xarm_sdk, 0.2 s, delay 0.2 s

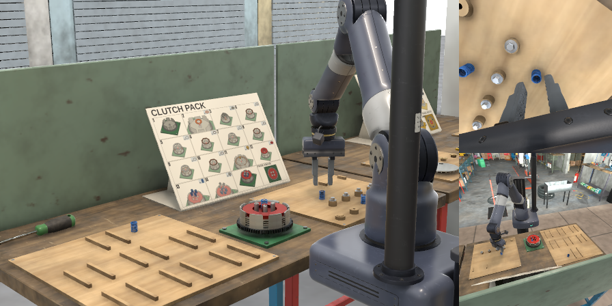R 489 -204 922, 0 0 -100, 61 79 0, 29. Base. Camera -756 1048 1422, 78 -58 -23, -60 -80 -2
arm.set_servo_cartesian([489.4, -204.4, 922.3, 180.0, -0.1, 142.3])
arm.set_gripper_position(226)
base.move(0.0, 0.0, 0.0)

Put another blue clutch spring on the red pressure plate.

arm.set_servo_cartesian([488.1, -202.1, 900.1, 179.9, -0.1, 142.3])
base.move(0.0, 0.1, 0.0)
